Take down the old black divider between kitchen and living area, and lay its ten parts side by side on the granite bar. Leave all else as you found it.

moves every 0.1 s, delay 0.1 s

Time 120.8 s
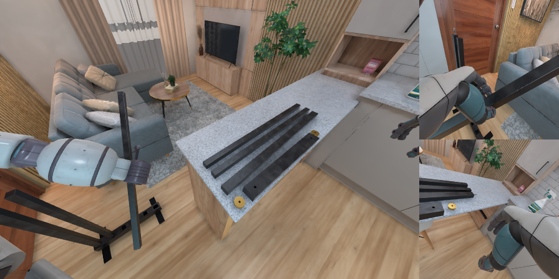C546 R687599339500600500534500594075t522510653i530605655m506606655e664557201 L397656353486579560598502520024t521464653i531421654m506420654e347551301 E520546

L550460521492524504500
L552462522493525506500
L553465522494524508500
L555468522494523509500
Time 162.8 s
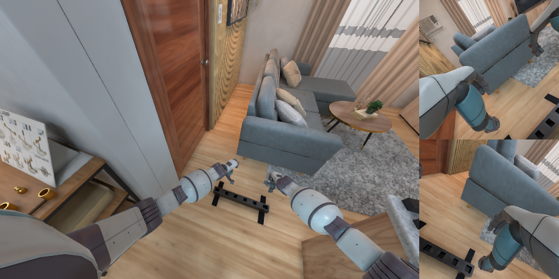C546 R609738365499600500535501594076t521510653i530606655m506607655e618622242 L543733390513598513445518418076t521490653i530394655m506394654e439645289 E520546

R498516501e488506506 L500527503489481511500
R499507500 L499513502495489507500
hold
R500499500
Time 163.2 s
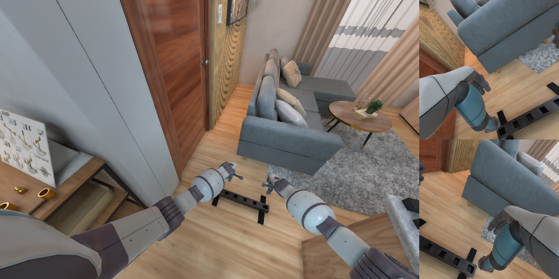C546 R608743365500600500536500593076t521510653i530606655m506607655e613625245 L543743390501600499465499406076t521490653i530394655m506394654e460644289 E520546

hold
hold
hold
R500501500 L500502500
R500505499e496510497 L499506499e504506496
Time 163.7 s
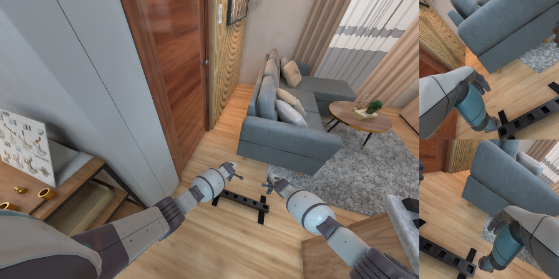C546 R608744365500600500536500593076t521510653i530606655m506607655e613625245 L543743390500600500464500407076t521490653i530394655m506394654e460645289 E520546

R499511498e494519493 L499510498e504512494
R499516497499500500500e494525492 L499515497e503518493
R500517499e495528493 L500517499500500501500e503522495
R501520500e495531493 L500521500e504525495
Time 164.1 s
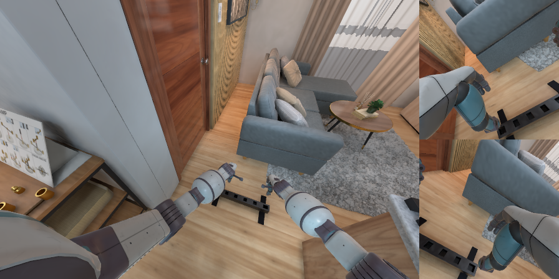C546 R607745364499600499536501593076t521510653i530606655m506607655e610628242 L542744389500600500464500407076t521490653i530394655m506394654e461645286 E520546

R500525499e494533494 L500524500500500500500e504526496
R500527500e491532496 L500526501e505524497
R500526500e491530497 L500526500e505523497
R500522501e494527497 L500523500e503523497
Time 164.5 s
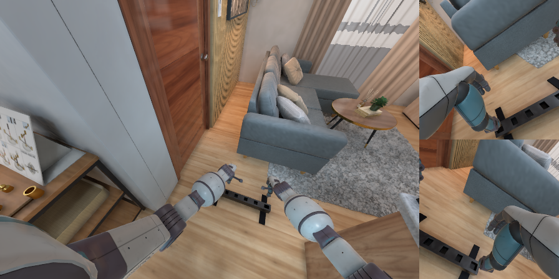C546 R606745361499600499536501593076t521510653i530606655m506607655e607632237 L541745386500600499464499407076t521490653i530394655m506394654e462646282 E520546

R500520501e497526497 L500520500e501523497
R500520500e497526497 L500520500e501523498
R500522500e496526497 L500521500e502522498
R501522500e495525498 L500522501e503522498
